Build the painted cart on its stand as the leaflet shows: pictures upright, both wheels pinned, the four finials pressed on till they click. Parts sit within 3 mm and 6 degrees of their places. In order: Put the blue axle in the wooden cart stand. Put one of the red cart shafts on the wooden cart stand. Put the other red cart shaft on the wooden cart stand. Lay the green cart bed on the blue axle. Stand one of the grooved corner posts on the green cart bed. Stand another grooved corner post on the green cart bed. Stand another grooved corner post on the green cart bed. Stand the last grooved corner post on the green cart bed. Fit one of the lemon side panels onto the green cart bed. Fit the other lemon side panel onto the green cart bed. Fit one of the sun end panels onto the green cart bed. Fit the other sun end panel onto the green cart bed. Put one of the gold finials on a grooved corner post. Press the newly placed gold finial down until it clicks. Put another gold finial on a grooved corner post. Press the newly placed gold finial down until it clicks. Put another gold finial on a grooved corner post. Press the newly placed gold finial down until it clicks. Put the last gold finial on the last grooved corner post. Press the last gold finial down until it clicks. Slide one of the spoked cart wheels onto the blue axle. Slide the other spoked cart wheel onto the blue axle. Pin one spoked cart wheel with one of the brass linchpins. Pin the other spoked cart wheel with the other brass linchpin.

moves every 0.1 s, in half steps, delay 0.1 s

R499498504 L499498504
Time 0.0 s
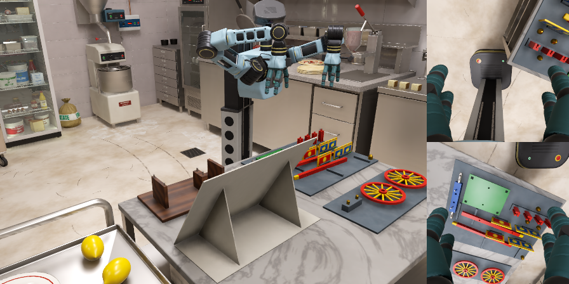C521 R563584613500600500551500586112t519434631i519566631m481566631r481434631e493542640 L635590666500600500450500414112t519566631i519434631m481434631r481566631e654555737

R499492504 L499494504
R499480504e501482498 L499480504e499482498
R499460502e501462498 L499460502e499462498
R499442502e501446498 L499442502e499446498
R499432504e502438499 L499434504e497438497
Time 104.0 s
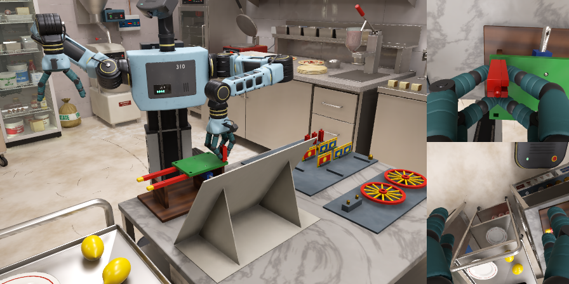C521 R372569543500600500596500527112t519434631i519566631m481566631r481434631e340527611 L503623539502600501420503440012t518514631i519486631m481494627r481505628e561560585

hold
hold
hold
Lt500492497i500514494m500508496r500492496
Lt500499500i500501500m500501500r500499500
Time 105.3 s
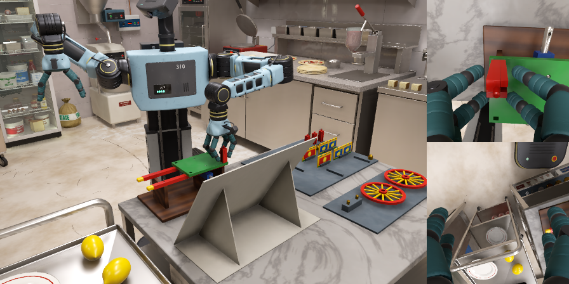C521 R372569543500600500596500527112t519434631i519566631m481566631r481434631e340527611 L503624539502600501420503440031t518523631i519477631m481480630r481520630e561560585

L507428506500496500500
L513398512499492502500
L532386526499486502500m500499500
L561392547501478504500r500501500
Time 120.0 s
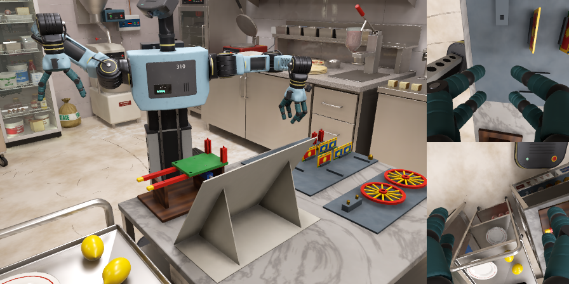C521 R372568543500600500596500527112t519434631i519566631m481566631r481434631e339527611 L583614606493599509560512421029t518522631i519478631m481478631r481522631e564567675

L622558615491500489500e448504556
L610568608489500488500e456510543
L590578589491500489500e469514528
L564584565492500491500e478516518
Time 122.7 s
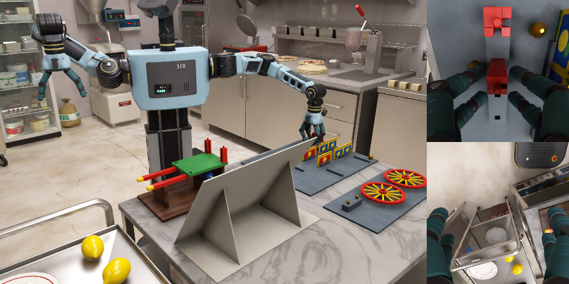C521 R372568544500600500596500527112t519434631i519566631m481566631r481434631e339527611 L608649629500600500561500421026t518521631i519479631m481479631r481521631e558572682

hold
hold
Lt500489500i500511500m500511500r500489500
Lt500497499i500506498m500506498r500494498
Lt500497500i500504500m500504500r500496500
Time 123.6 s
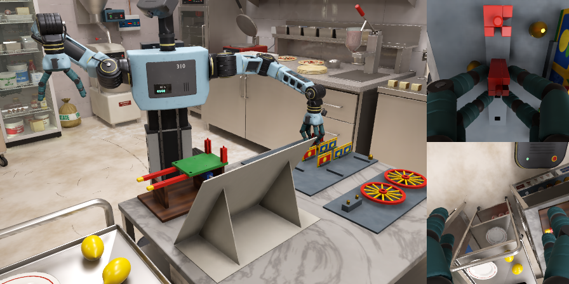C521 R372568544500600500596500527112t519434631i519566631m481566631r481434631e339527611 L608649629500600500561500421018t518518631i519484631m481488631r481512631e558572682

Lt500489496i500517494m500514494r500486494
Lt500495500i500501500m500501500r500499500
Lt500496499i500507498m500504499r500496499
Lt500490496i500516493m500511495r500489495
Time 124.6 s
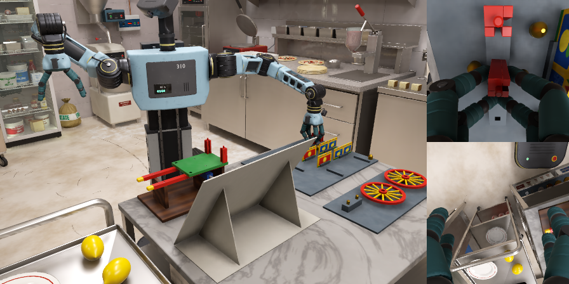C521 R372568544500600500596500527112t519434631i519566631m481566631r481434631e339527611 L608649629500600500561500421012t518514630i519486631m481495629r481505629e558572682

L500470500500502500500
L495440496500506500500
L479410479500522500500e490484512
L458398458502542501500e496486505
L433402432501560502500e505486497
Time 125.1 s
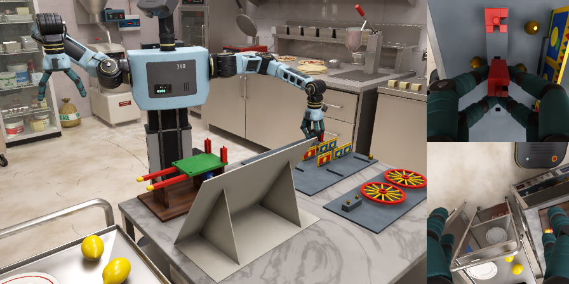C521 R372568544500600500596500527112t519434631i519566631m481566631r481434631e340527611 L607640628501600500556500417012t518514630i519486631m481495629r481505629e556570684

L413410412501572502500e514490489
L397424398501578502500e526492476
L391434390501580502500e539494461
L385442387501582502500e548496450
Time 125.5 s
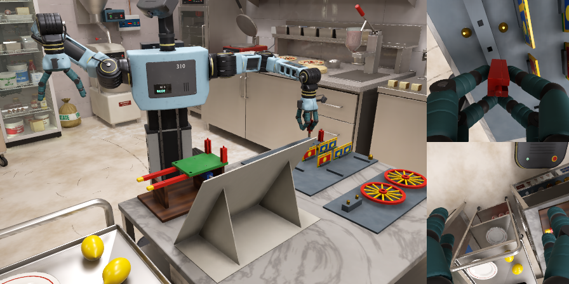C521 R372568544500600500596500527112t519434631i519566631m481566631r481434631e340527611 L594626615501600501523501403012t518514630i519486631m481495629r481505629e559568681

L384446386501584504500
L383448388501586504500
L380450389501586504500
L380450391501586504500
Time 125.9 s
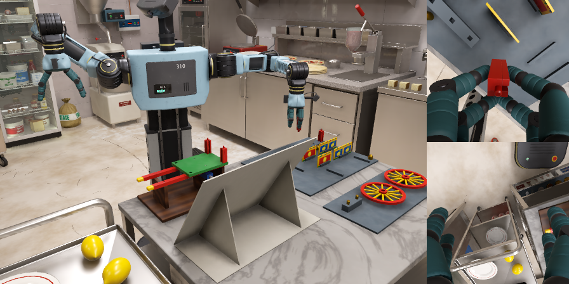C521 R372568544500600500596500527112t519434631i519566631m481566631r481434631e339527611 L576618597500600502479502402012t518514630i519486631m481495629r481505629e568566670

L378450391499586504500
L377452393499586504500
L375452394499586504500
L374452396499588504500
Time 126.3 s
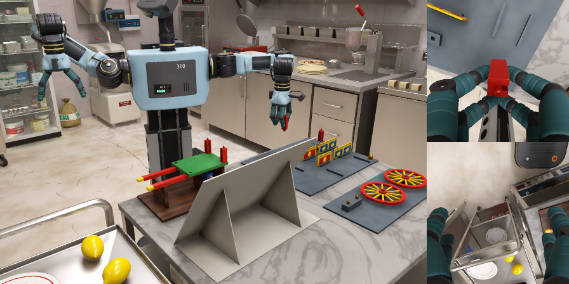C521 R372568543500600500596500527112t519434631i519566631m481566631r481434631e340527611 L558610580500600502438502422012t518514630i519486631m481495629r481505629e577563649

L372454397499588504500
L372458397499588504500e499462333
L369464399499588504500
L367470398497586503500
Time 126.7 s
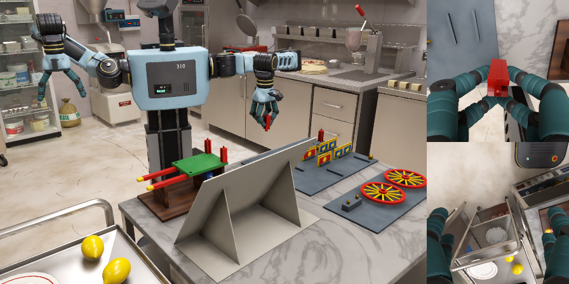C521 R372568543500600500596500527112t519434631i519566631m481566631r481434631e340527611 L539603564500600503409501458012t518514630i519486631m481495629r481505629e579558623

L367478398497586503500
L366488398497586503500
L366496398497586503500e422484354
L364508397497586503500e409488363
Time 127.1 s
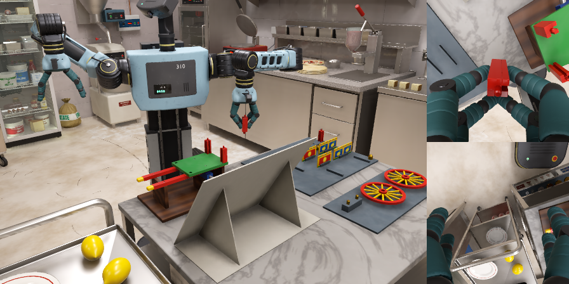C521 R372568543500600500596500527112t519434631i519566631m481566631r481434631e340527611 L519600548500600503400500502012t518514630i519486631m481495629r481505629e570554598

L366518398495584503500
L365530400495582503500i500525487
L370542403495580503500
L382558411495576503500
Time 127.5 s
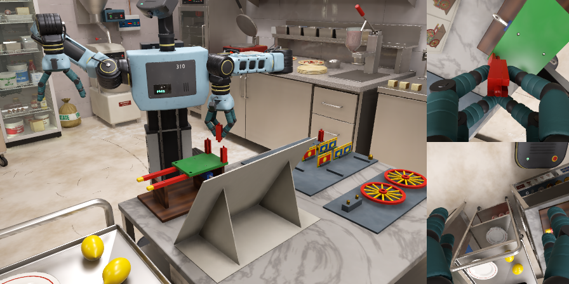C521 R372569543500600500596500527112t519434631i519566631m481566631r481434631e340527611 L499603531500600502411499545012t518514630i519486631m481495629r481505629e553554579

L399570424495570503500
L428582447495556503500
L457582469495542503500
L479562486495526503500
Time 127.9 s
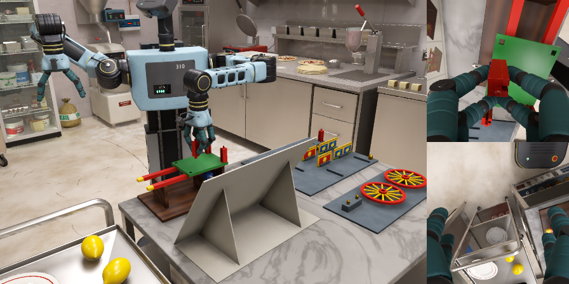C521 R371569543500600500596500527112t519434631i519566631m481566631r481434631e340527611 L484614520500600502432498573012t518514630i519486631m481495629r481505629e540559570

L493538496496514501500
hold
hold
hold
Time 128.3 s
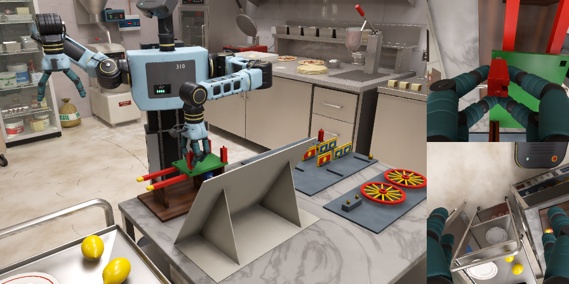C521 R372568543500600500596500527112t519434631i519566631m481566631r481434631e340527611 L482620518499600500438499579012t518514630i519486631m481495629r481505629e539561570

hold
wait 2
L503498503
L503498505
hold
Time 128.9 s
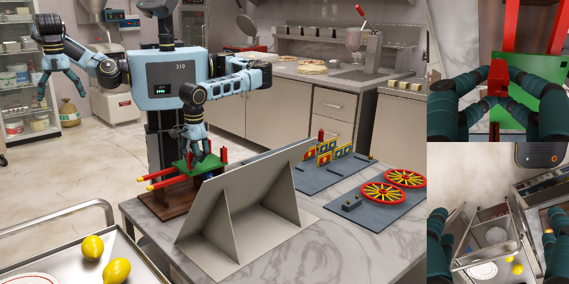C521 R372569543500600500596500527112t519434631i519566631m481566631r481434631e339527611 L482620519499600500439500579012t518514630i519486631m481495629r481505629e539562570

hold
hold
L501504502498500499500
L499508502496500499500
hold
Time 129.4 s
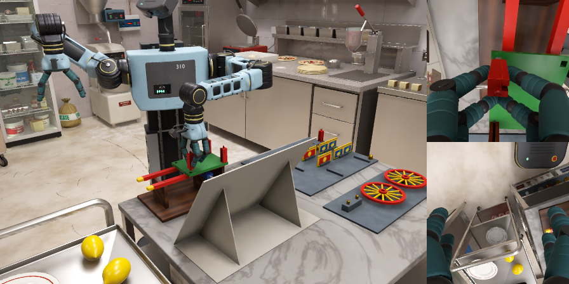C521 R372569543500600500596500527112t519434631i519566631m481566631r481434631e339527611 L482621519500600499438500579012t518514630i519486631m481495629r481505629e539562570

hold
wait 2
L501500502
L501502502
L501504502
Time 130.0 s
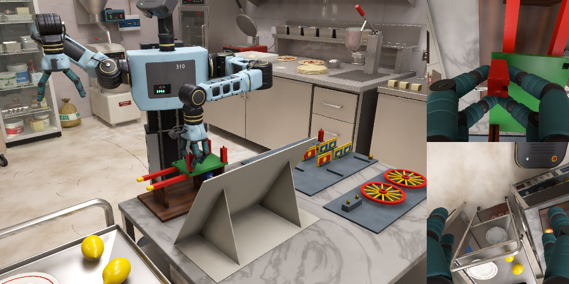C521 R372569543500600500596500527112t519434631i519566631m481566631r481434631e340527611 L482621519500600498439501579012t518514630i519486631m481495629r481505629e539562570

L501508502
L501510502
L501512502
L501514502t500487495i500526486
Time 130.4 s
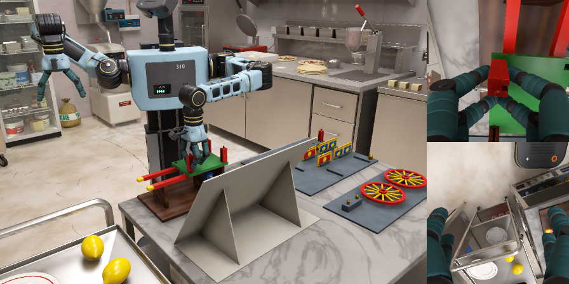C521 R372569543500600500596500527112t519434631i519566631m481566631r481434631e339527611 L482623519500600498439501579012t518514630i519486631m481495629r481505629e539563570

hold
hold
L501502502
hold
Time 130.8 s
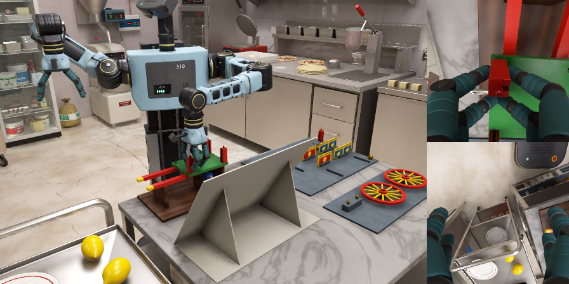C521 R372569543500600500596500527112t519434631i519566631m481566631r481434631e340527611 L482624518500600498439501579012t518515630i519487631m481495629r481505629e539563570

hold
Lt500491497i500517492m500512494r500488494
Lt500498500i500504499m500503499r500497499
Lt500502500i500498500m500498500r500502500
Lt500504500i500496500m500496500r500504500
Lt500507500i500494500m500491500r500509500
Lt500509500i500491500m500487501r500513501
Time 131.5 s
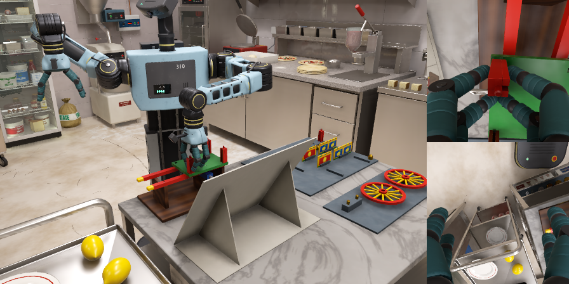C521 R372569543500600500596500527112t519434631i519566631m481566631r481434631e340527611 L482624519500600498439501579018t518518631i519484631m481492629r481508629e539563570

Lt500505500i500494500m500488502r500513501
Lt500501500m500491502r500509501
L501490504m500495501r500505501
L506466508500496500500
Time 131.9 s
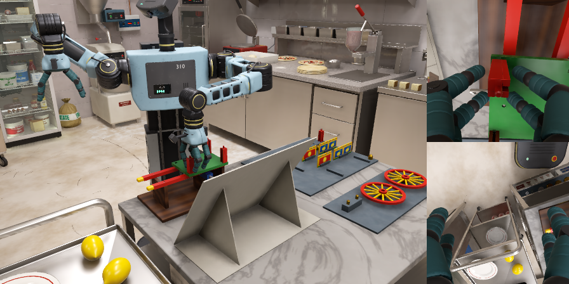C521 R372569543500600500596500527112t519434631i519566631m481566631r481434631e340527611 L482624519500600498439501579030t518523631i519477631m481479631r481521630e539563570

L518440518499492502500m500498500
L542420535499484502500r500501500
L569414556502478501500
L594418578504472501500
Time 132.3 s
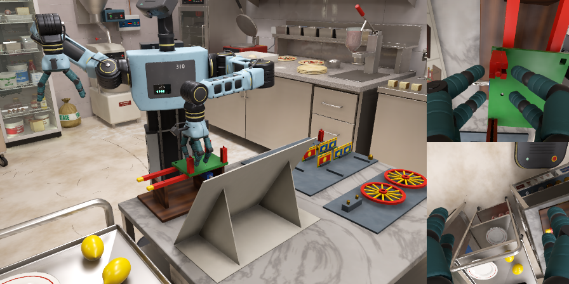C521 R372569543500600500596499527112t519434631i519566631m481566631r481434631e340527611 L485616521499600498435501576030t518523631i519477631m481477631r481522631e546559573

L612428594504470501500e604464585
L622438603504466501500e606472600
L628448609506464500500
L630454611506462500500
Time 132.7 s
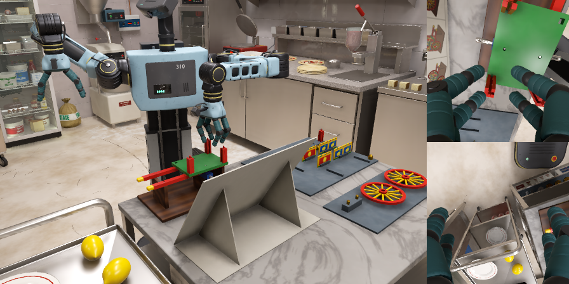C521 R372569543500600500596499527112t519434631i519566631m481566631r481434631e339527611 L501605535498600498423500564030t518523631i519477631m481477631r481523631e562554588

L632460612506462500500
L631466614506460500500
L630472616506460500500
L630478616506458500500
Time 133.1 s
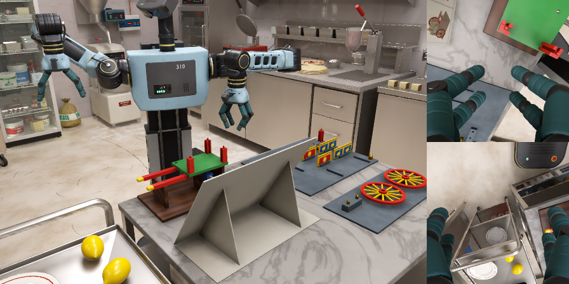C521 R372569543500600500596499527112t519434631i519566631m481566631r481434631e339527611 L522599551498600500412498547030t518523631i519477631m481477631r481523631e575555610

L630484618506458500500
L630490618505456497500
L629494620505456497500
L629500620505456497500
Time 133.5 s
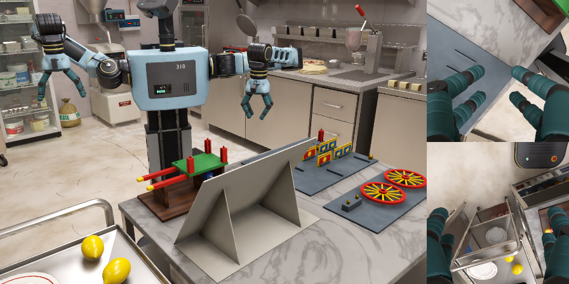C521 R372568543500600500596500527112t519434631i519566631m481566631r481434631e339527611 L542596569498600501404498526030t518523631i519477631m481477631r481523631e579559637

L627504621505456497500
L627510621505456497500e453538645
L624516622505456497500e445530638
L622522622502456499500e434508631
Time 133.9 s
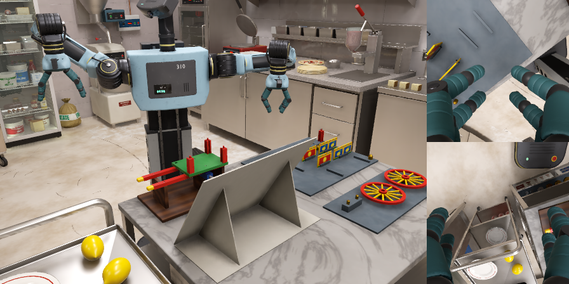C521 R372568543500600500596500527112t519434631i519566631m481566631r481434631e339527611 L562597587498600501400498503030t518523631i519477631m481477631r481523631e573565661

Re499500502 L622530622502456499500e425478620
L622532624503458497500e423458606
L622534624502458494500
L622538624502460494500
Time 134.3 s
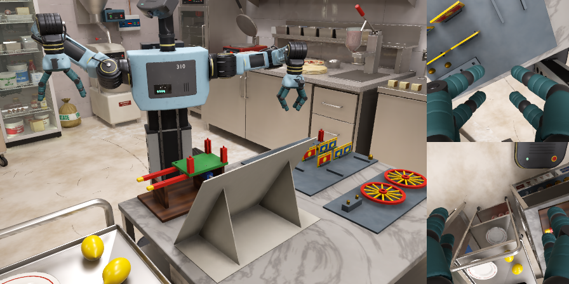C521 R372568544500600500596500527112t519434631i519566631m481566631r481434631e339527611 L581601605497600501402497481030t518523631i519477631m481477631r481523631e562561678

L620546623502460494500
L618554623502462494500e457496539
L615562620500462494500e469502526
L610572616499464496500e480508517
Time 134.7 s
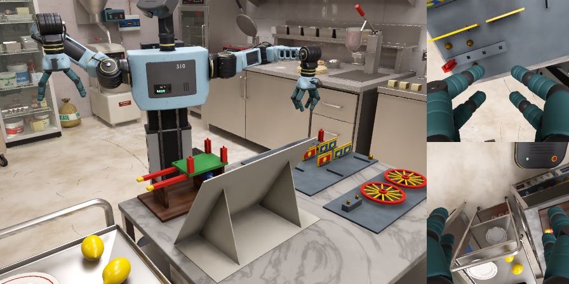C521 R372568544500600500596500527112t519434631i519566631m481566631r481434631e339527611 L599608623498600501408499460030t518523631i519477631m481477631r481523631e555560685

L602582607499466496500e491512508
L585594592499470496500e499518502
L568602574501474496500
L543602550501480496500
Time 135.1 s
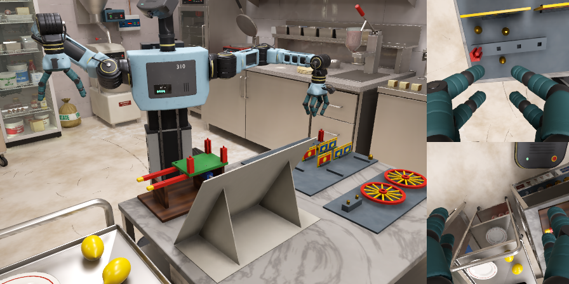C521 R372568544500600500596500527112t519434631i519566631m481566631r481434631e339527611 L614621639498600499417498445030t518523631i519477631m481477631r481523631e555562685

L524590530501486496500
L511562514
L504532507501496496500
hold
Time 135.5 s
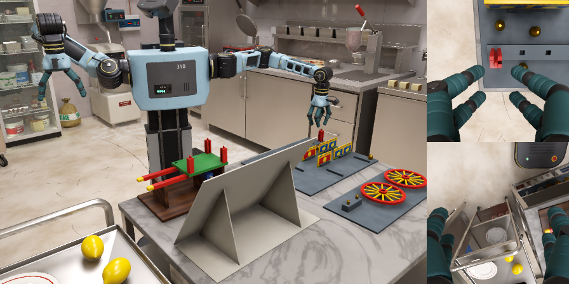C521 R372568544500600500596500527112t519434631i519566631m481566631r481434631e339527611 L619634643499600500421499439030t518523631i519477631m481477631r481523631e556564684

L499504502
hold
L498500499
L498506499
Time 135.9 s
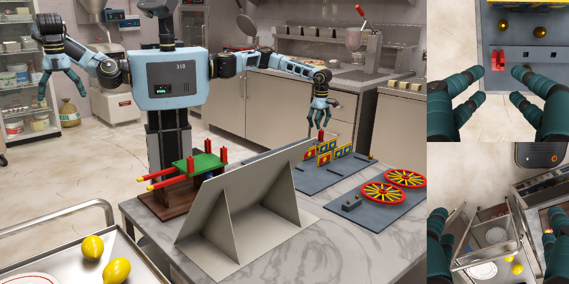C521 R372568544500600500596500527112t519434631i519566631m481566631r481434631e339527611 L619635644500600500421500438030t518523631i519477631m481477631r481523631e556564684

L498524499
L500544500e506514493
L501562498e512518489
L500566500e512520489
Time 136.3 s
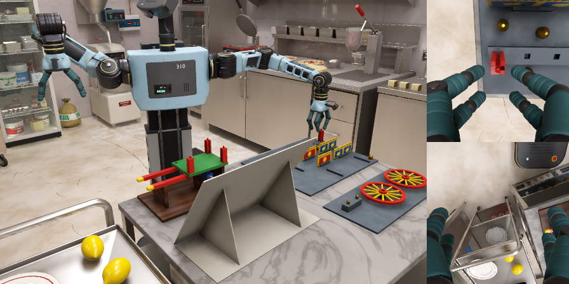C521 R372568544500600500596500527112t519434631i519566631m481566631r481434631e339527611 L619641644500600500421500438030t518523631i519477631m481477631r481523631e557565683

L501556498
L498540499
hold
hold
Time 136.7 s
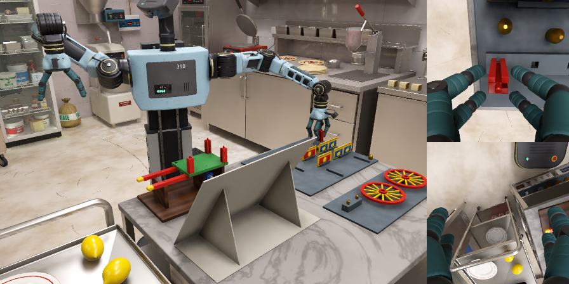C521 R372568544500600500596500527112t519434631i519566631m481566631r481434631e339527611 L619648644500600500421500438030t518523631i519477631m481477631r481523631e558567682

hold
L500500500
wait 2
Lt500492500i500508500m500508500r500492500
Lt500489500i500512500m500512500r500488500
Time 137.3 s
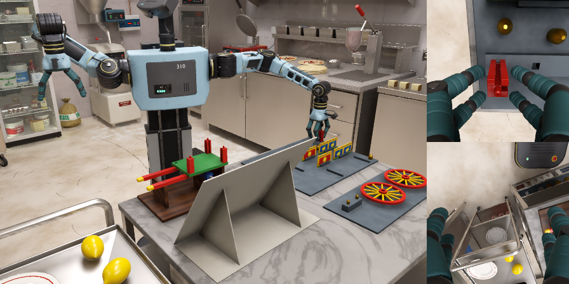C521 R372568544500600500596500527112t519434631i519566631m481566631r481434631e339527611 L619649644500600500421500438027t518521631i519478631m481478631r481522631e558567682

Lt500489500
Lt500497499i500506498m500506498r500494498
Lt500493496i500513494m500511495r500489495
Lt500487493i500522488m500518490r500482490
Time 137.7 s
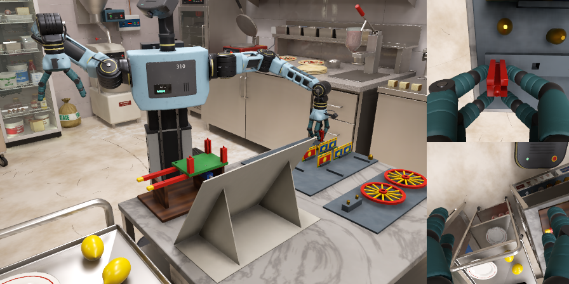C521 R372568544500600500596500527112t519434631i519566631m481566631r481434631e339527611 L619649644500600500421500438014t518515631i519485631m481489630r481511629e558567682

Lt500485493i500523488m500518490r500482490
Lt500485494i500523489m500514493r500486493
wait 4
L496500499
hold
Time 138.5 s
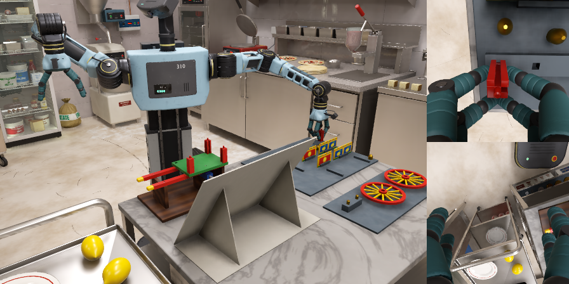C521 R372568544500600500596500527112t519434631i519566631m481566631r481434631e339527611 L619649644500600500421500438012t518514630i519486630m481494627r481505627e558567682

hold
hold
L497468497
L492438491500498500500
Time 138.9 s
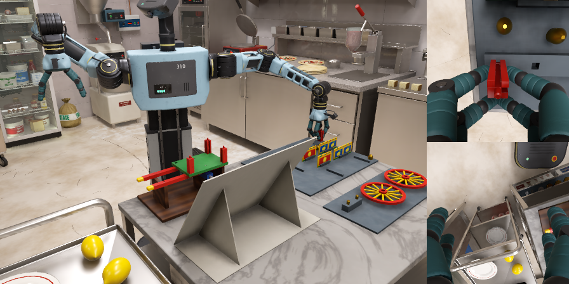C521 R372568544500600500596500527112t519434631i519566631m481566631r481434631e339527611 L619648643500600500421500438012t518514630i519486630m481494627r481505627e558567682

L473414471502492501500e485484514
L451406448502484501500
L426412418503476503500
L407424397503472503500
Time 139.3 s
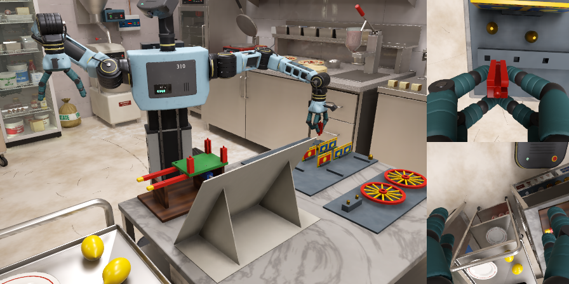C521 R372568544500600500596500527112t519434631i519566631m481566631r481434631e339527611 L613635637501600500425501433012t518514630i519486630m481494627r481505627e556564685

L395436383503468503500e511492491
L387446375503466503500e523498478
L383452374503464503500e535502467
L381456373503462503500e545502453
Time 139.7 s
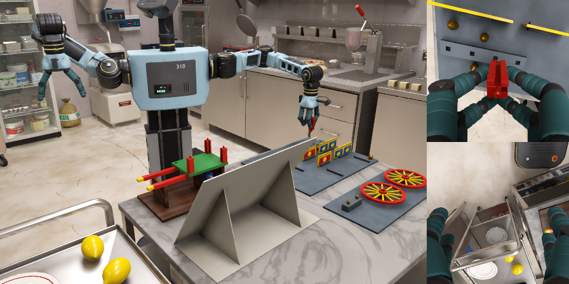C521 R372568544500600500596500527112t519434631i519566631m481566631r481434631e339527611 L596626618500600502438502421012t518514630i519486630m481494627r481505627e558562682

L381458375503460503500e553502441
L378460378503460503500e557502427
L375460380501460502500e563502414
L370462382501458502500e565504400
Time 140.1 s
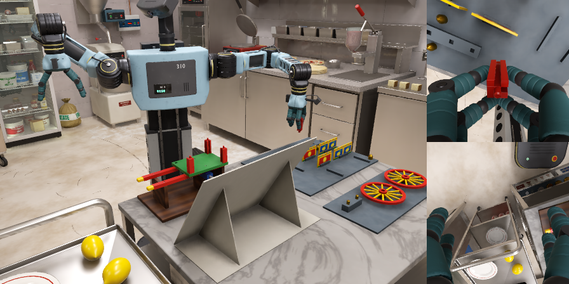C521 R372568543500600500596500527112t519434631i519566631m481566631r481434631e339527611 L578619599498600504456503410012t518514630i519486630m481494627r481505627e567562672

L367464386501458502500
L364464389502456501500
L361466392500456500500
L357468397500456500500
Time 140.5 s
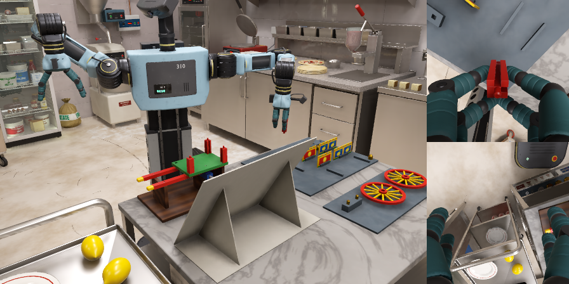C521 R372568543500600500596500527112t519434631i519566631m481566631r481434631e339527611 L558614581498600505477504403012t518514630i519486630m481494627r481505627e576562653

L354470402500456500500
L351472406500456500500
L346476408500458500500e491488320
L343480412498458499500
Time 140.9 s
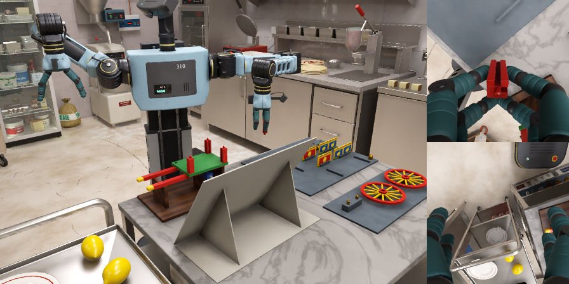C521 R372568543500600500596500527112t519434631i519566631m481566631r481434631e339527611 L535610566498600505500505400012t518514630i519486630m481494627r481505627e579562626

L341484417498458499500
L340488421498458499500
L336490426496458499500
L336494428496460499500
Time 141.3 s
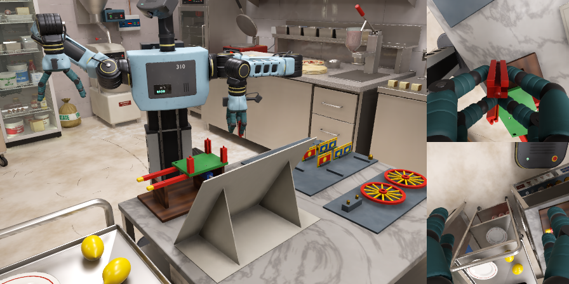C521 R372568543500600500596500527112t519434631i519566631m481566631r481434631e340527611 L511608553498600504522504403012t518514630i519486630m481494627r481505627e571560599

L334498432496460499500
L334502434496462499500
L333508436496464499500e365486387
L335514439494466500500
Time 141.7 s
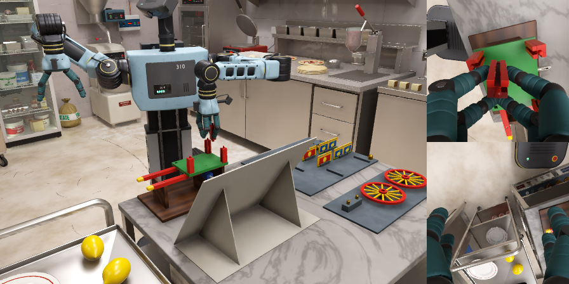C521 R372569543500600500596500527112t519434631i519566631m481566631r481434631e340527611 L486608542499600503542503409012t518514630i519486630m481494627r481505627e553558578

L348528444494468500500
L366540452494472500500
L402558465496478501500
L435568479496484501500
